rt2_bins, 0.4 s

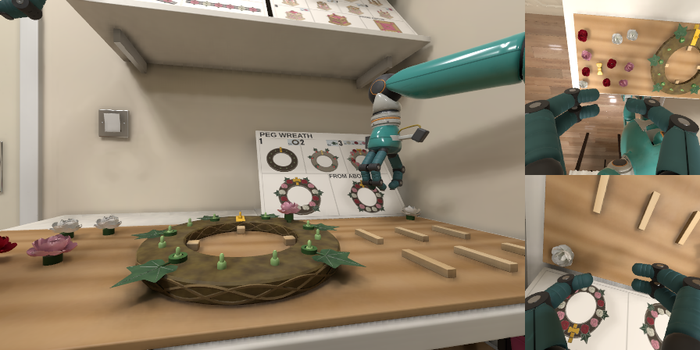R 595 -375 946, -1 1 -100, -36 93 1, 49, tips 0 -34 130, 12 32 131, -12 32 131. L 480 284 1178, 0 0 -100, 0 -100 0, 32, tips 0 25 130, 12 -24 131, -12 -24 131. Base. Head -9 0. Camera 184 -15 980, 99 -16 0, -16 -99 0

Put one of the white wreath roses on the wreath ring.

0 141 64 118 129 127 117 156 128 128 128 128 128 128 128 128 128 128 128 128 128 128 128 189 128 128 128 128 128 128 128 128 128 128 128 128 128 128
